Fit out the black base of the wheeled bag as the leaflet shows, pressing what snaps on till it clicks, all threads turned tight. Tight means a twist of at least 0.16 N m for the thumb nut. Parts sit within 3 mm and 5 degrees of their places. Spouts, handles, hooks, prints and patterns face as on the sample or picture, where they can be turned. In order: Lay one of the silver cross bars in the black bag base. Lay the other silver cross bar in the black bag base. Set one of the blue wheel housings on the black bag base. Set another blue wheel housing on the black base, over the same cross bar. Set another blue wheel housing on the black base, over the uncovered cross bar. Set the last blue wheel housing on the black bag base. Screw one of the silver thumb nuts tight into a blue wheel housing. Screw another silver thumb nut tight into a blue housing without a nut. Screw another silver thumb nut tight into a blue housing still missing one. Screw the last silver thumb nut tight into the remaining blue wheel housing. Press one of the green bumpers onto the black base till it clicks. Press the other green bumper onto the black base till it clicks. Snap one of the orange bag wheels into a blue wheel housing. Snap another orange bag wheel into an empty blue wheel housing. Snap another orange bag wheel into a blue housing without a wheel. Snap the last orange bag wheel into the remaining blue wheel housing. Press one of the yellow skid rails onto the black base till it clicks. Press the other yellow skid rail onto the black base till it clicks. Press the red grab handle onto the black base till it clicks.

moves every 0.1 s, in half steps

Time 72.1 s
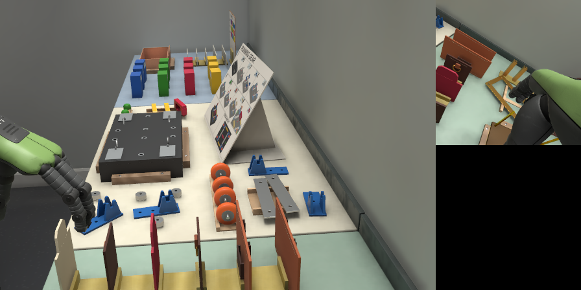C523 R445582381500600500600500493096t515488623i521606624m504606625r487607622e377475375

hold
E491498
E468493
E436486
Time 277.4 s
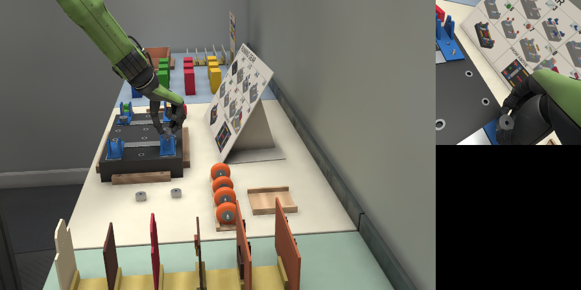C523 R467619549495600499583505556018t516530624i524563625m506564625r490543556e419512503

hold
hold
hold
R501500503
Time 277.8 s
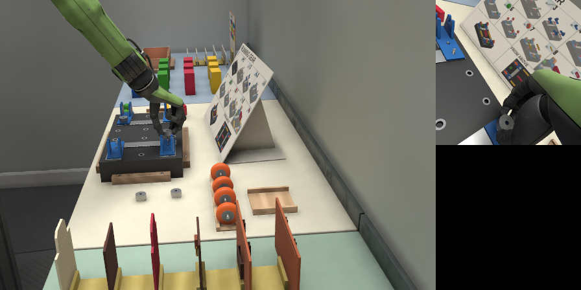C523 R467620549496600500583504556018t516530624i524563625m506564625r490543556e418513503

R501502503501500498500
R502504501
R502506501503500499500
R500510500504500497500
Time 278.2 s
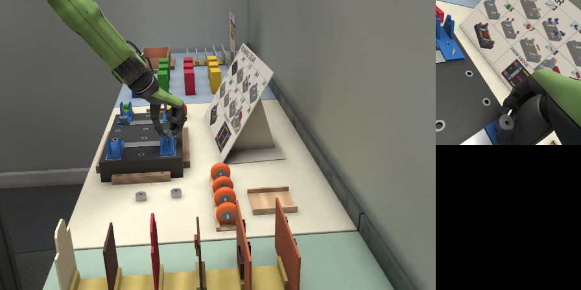C523 R467621549497600501583502556018t516530624i524563625m506564625r490543556e417515503

R498512499
R498510499502500496500
R500510500
hold
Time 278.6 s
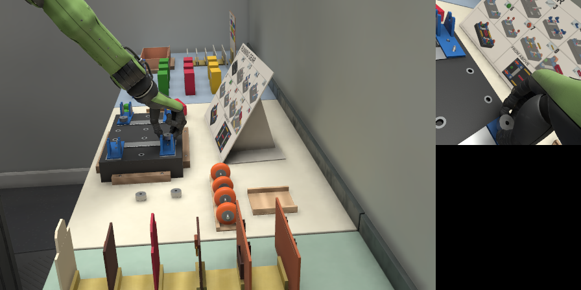C523 R467623549499600502583500556018t515530624i524563625m506563624r490543556e414518503

R499502502
Rm500497500
hold
R500502500498502499500
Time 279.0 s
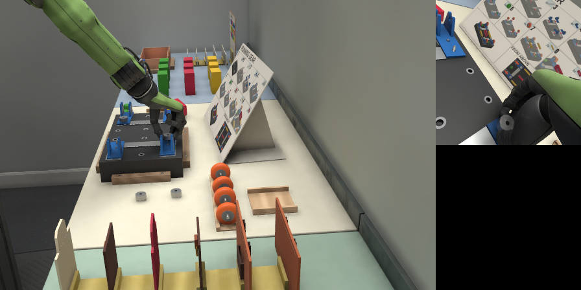C523 R467623549499600502583500556018t515529624i524563625m506563625r490543556e414519503

R500502500496512500500
R501502503495524502500
R501504503496544503500
R501504503499562502500
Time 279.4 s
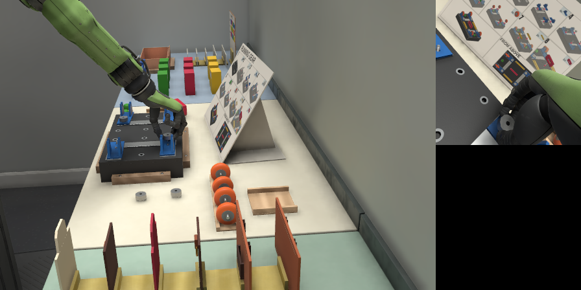C523 R467623549498600499594502535018t515529624i524562625m506563625r490543556e413520503

R501502503500570500500
R499502502499572497500
R499502502499572497500
R499502502500568496500
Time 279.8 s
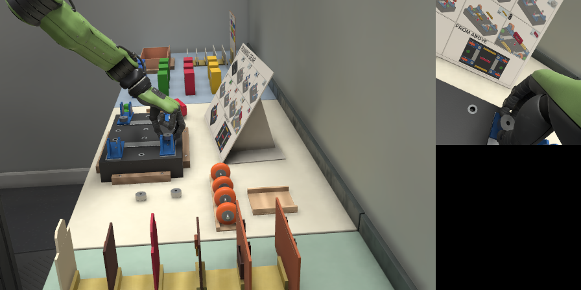C523 R467623549500600500599500484018t514530624i524563625m506564625r490543556e409528505

R499502502500556496500
R499502502499542497500m499495498
R499502502499522497500
R502502501500508500500
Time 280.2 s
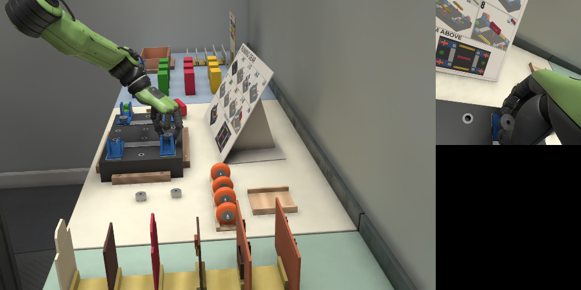C523 R467623549502600500592498460018t514530624i524563625m505564625r490543556e406534509

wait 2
Rt502506499i499497499m500496499
Rt501502500i500499500m500499500
Rt500499500i500501500m500501500
Rt500498500i500502500m500502500
Rt500497500i500504500m500503500
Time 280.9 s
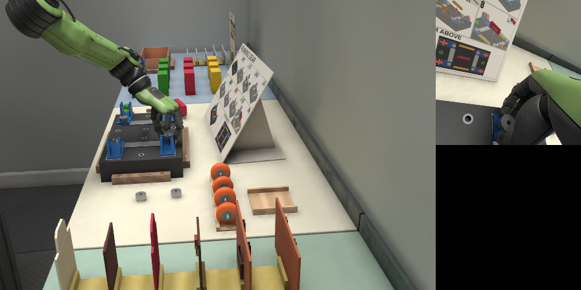C523 R467624549502600500592498460021t514528624i524564625m505565625r490543556e406535510

Rt500496500i500505500m500504500
Rt500494500i500507500m500506500r500498504
Rm501505500r500499505
Rt501497500r500499506
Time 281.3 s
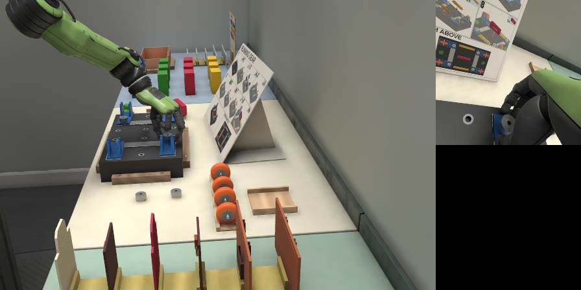C523 R467624549502600500592498460032t514523624i524571625m505571625r490541558e406535510

Ri499501500r500499506
hold
hold
Rr500500501
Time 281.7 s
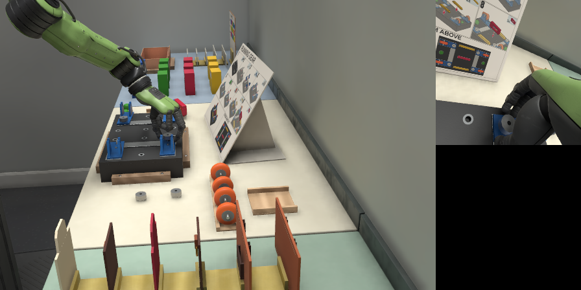C523 R467624549502600500592498460036t515522624i523572625m506572625r490540565e406535510

R506496497499500497500
R515494494
R522496501499498497500
R527498510499496497500
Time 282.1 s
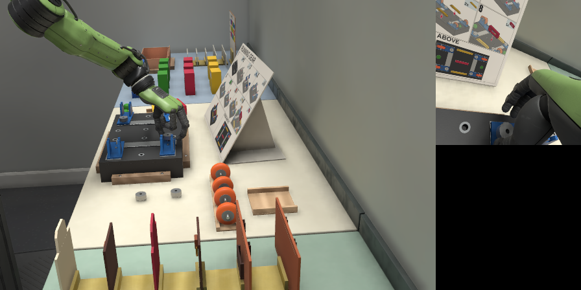C523 R470623549503600499592497461040t514518624i523572625m506573625r490540566e408534510

R528498511499496497500
R528498504499496497500t501505500
R525500491499496497500t500507500
R520500484499494497500
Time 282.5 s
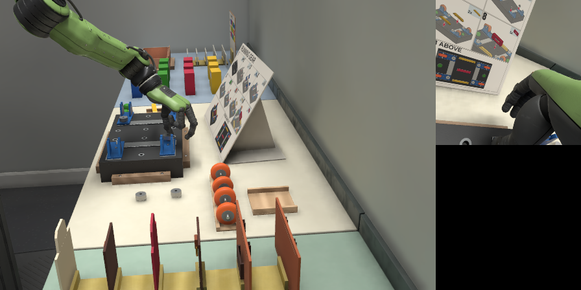C523 R475623550505600499593495463039t517519625i523572625m506572625r490540566e409535512

R512498477t498506499
R504498472498494499500t496504499
R493500471500494500500
R484502475501494503500t494499500
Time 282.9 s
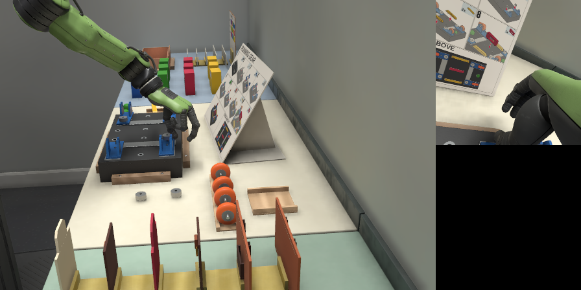C523 R476623545506600499594494467029t517528623i523572625m506573625r490540566e411531509

R478502486t495496500
R473500495500496504500t495493501
R474500506500494504500t498490502
R478500515501494503500t500490502
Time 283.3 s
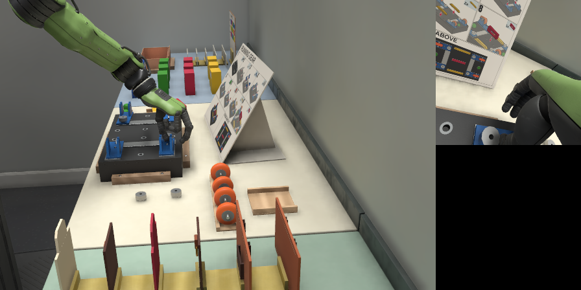C523 R471623544503600499595497470032t510525624i523572625m506573625r490540566e410529507

R487500525501494503500t502491501
R495500529t504493501
R505500532500496500500t506496500
R513500527500494500500t507500500
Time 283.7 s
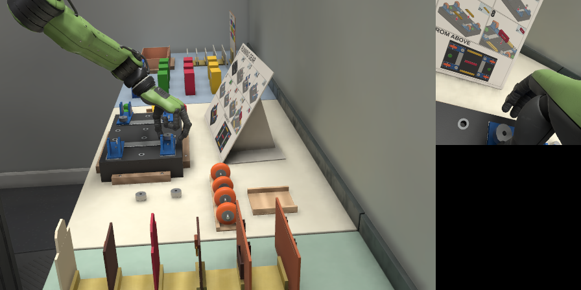C523 R471623550502600500597498474044t512513625i523572625m506573625r490540566e409531508

R520500518499494497500t507504500
R525500509499496497500t505507500
R524500497499496497500t503509500
R523500487499496497500t500509499
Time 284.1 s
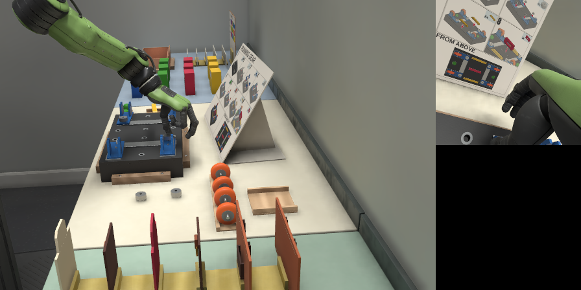C523 R476623551504600499597496478039t519519625i523572625m506573625r490540566e410533510

R516498479501496498500t498507499
R506498476501494498500t496505499
R496500473500494500500
R488502475499496502500t494500500
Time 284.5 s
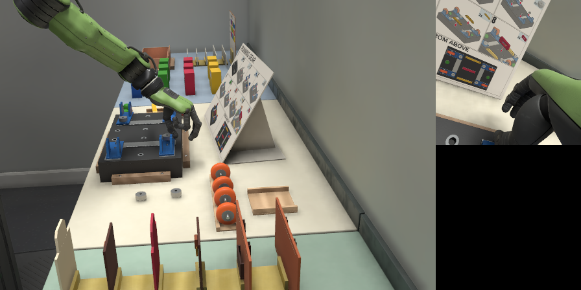C523 R477623547504600500598496481029t519528623i523572625m506573625r490540566e412530508

R480502482500496504500t494497501
R475502491500494504500t494493501
R474500502500494504500t496490502
R476500514501494503500t499488502
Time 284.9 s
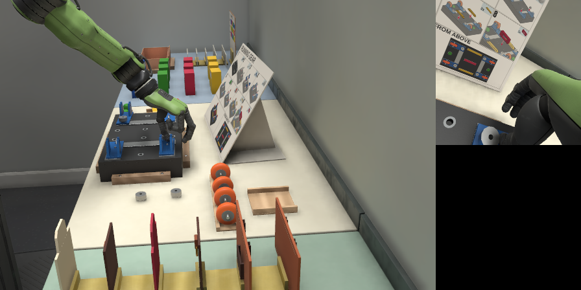C523 R472623545502600500599498485032t511526624i523572625m506573625r490540566e411527506

R483500523501496503500t501490501
R488500530500496500500t503492501
R498498533500494500500t505495500
R509498530501494498500t507500500
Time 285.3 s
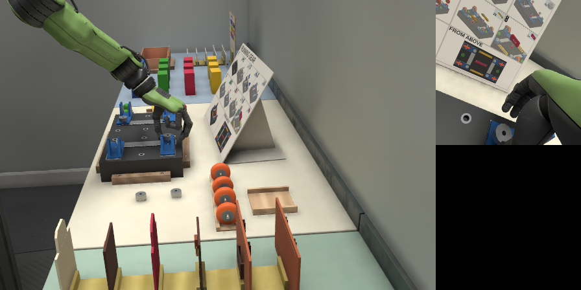C523 R470623549501600499599499488043t510514625i523572625m506573625r490540566e410529507

R518500521501496498500t507503500
R523500512499496497500t505507500
R524500502499496497500t503509500
R524500490501496498500t501510499
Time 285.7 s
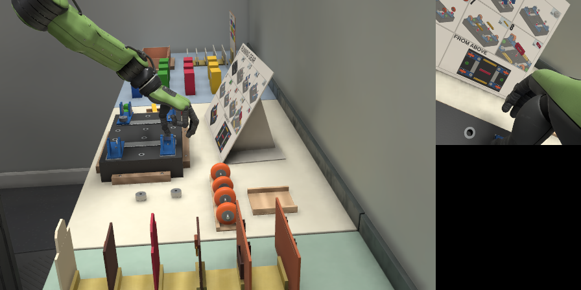C523 R475623552503600500600497492041t519517625i523572625m506573625r490540566e411531509

R519500481501494498500t499509499
R511500476t497507499
R501500473499496502500t495504500
R491500475499494502500t494500500
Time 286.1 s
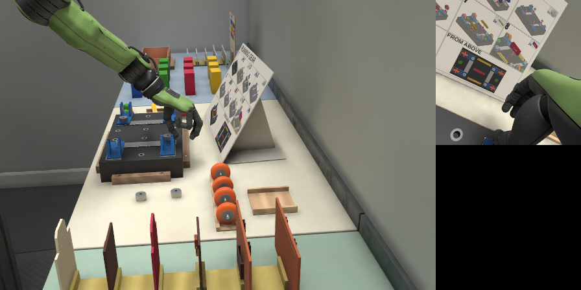C523 R477623548504600500600496495029t519528623i523572625m506573625r490540566e412528508

R484502480500494504500t493497501
R477502488500494504500t494494501
R473502499500496504500t496491501
R474500511500496504500t499489501
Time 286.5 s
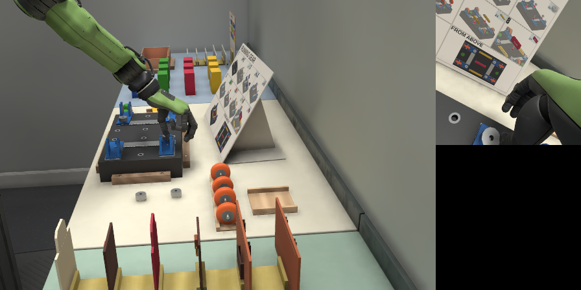C523 R473623546501600500600499499031t511526623i523572625m506573625r490540566e412525505

R478500520499494502500t501490501
R486500526500494500500t504492501
R495500531501496498500t506495501
R503498531501496498500t508500501
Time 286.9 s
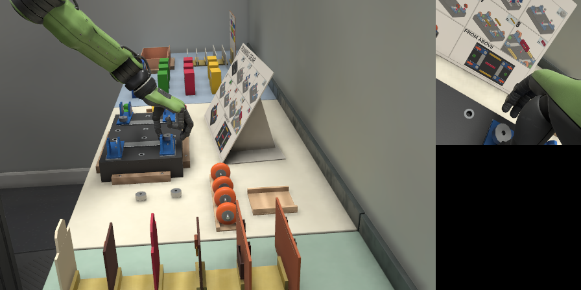C523 R471623550501600500600499502044t511514625i523572625m506573625r490540566e411527506

R514498525502494496500t507503500
R520500518502494496500t506507500
R524500506500496496500t503509500
R525498495500496496500t501510499
